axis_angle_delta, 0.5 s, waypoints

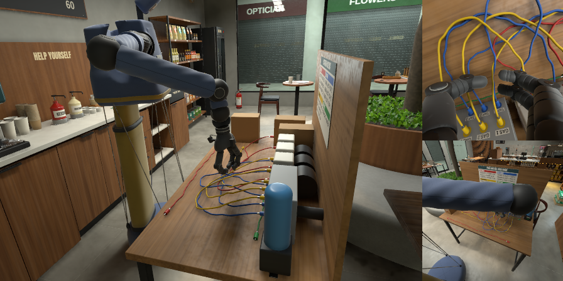R 558 -722 129, 11 -1 -99, 61 79 6, 19, tips 0 -21 159, 15 20 160, -15 20 160. Base. Camera 543 -1743 637, -5 94 -34, 100 4 -5

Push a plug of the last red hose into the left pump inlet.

position: -15.7 -6.8 -3.0; rotation: -0.02 0.07 -1.00 35.8; gripper: 1.9; thumb: 0.0 0.0 0.0; index: 0.0 0.0 0.0; middle: 0.0 0.0 0.0
base: 0.0 0.0 0.0
